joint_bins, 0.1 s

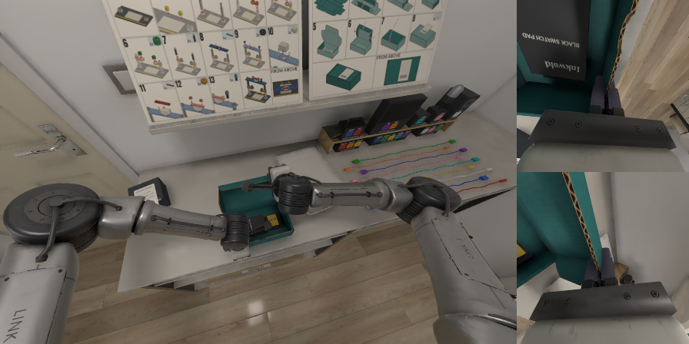R joints 67 42 -77 126 25 -87 -12, 533 -145 201, 77 1 -64, 64 1 77, 2. L joints 92 11 -124 112 78 -59 14, 381 8 36, 0 0 -100, -100 -2 0, 3. Torso joints 391. Base. Head -14 54. Camera 231 -18 671, 57 -14 -81, -24 -97 0

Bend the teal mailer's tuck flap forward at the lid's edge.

123 129 125 128 108 132 132 0 128 128 128 128 128 128 128 0 128 128 128 128 128 128
